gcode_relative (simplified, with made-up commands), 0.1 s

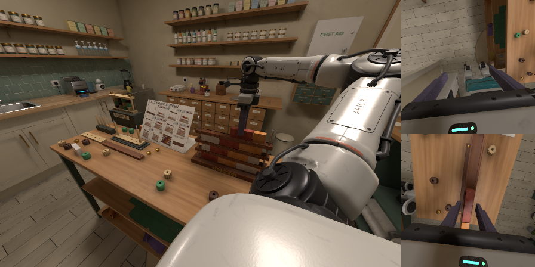R 190 -644 250, 0 0 -100, 1 -100 0, 47. L 363 84 492, 0 0 -100, 0 -100 0, 128. Base. Head -63 29. Camera 111 -81 525, 40 -78 -48, -89 -45 0

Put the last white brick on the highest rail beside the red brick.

T1 G91 G1 X3.7 Y7.6 Z12.7 A0.0 B0.0 C-0.2 S46.6
